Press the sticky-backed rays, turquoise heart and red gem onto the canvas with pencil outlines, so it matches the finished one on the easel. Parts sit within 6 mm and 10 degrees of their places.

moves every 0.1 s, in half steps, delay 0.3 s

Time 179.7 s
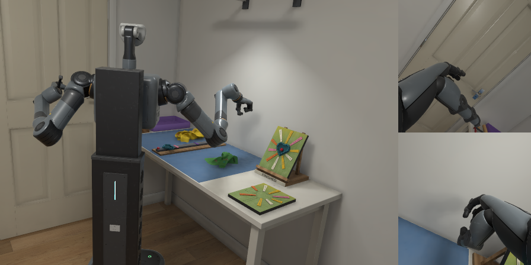C516 R569604742516595527583472549012t517527608i526566609m506543574r487540567e524613645 L313579713542512590590511457096t517513622i529394623m506393625r482393621e342607582

R443564603490502519500
R442572599490504519500e466484586
R443582591491504516500e462484576
R443592585492504512500
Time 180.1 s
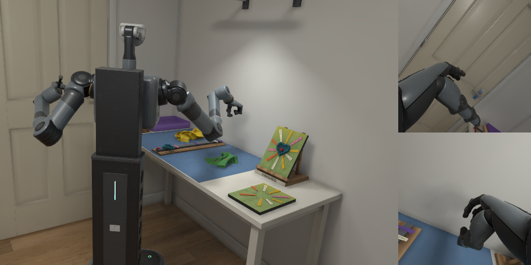C516 R557616766503597523587486548012t517527608i526566609m506543574r487540567e518611666 L313579713542512590590511457096t517513622i529394623m506393625r482393621e342607582

R447602575494502510500
R453608564497502507500
R463604545499502504500
R476594528500502502500
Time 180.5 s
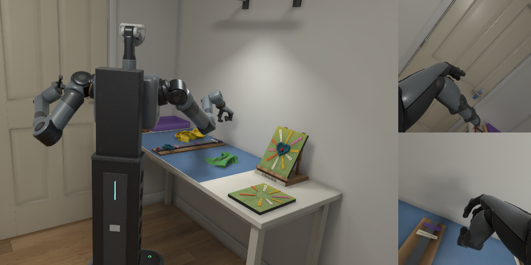C516 R544634786493599515589499546012t517527608i526566609m506543574r487540567e508608682 L313579713542512590590511457096t517513622i529394624m506393625r482393621e342607582

R487576515
R495562505
R498538502
R500522500
